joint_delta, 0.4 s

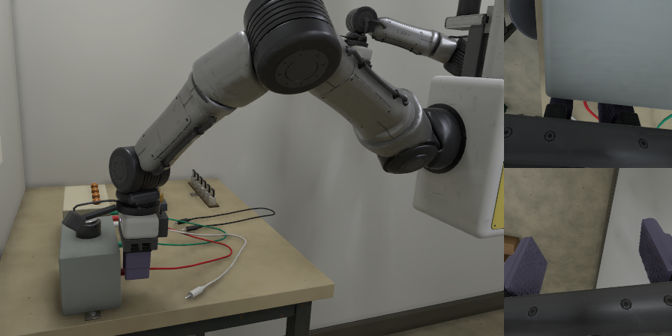R joints 115 8 -84 78 -69 96 -32, 504 59 357, 7 12 -99, 96 27 10, 94. L joints 44 129 -88 107 -72 48 -117, 104 704 57, 0 5 -100, 100 0 0, 25. Torso joints 221. Base. Camera -586 781 405, 90 -36 -24, -36 -93 5

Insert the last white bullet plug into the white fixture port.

R500500500500500500500500 L496512511514501506505500
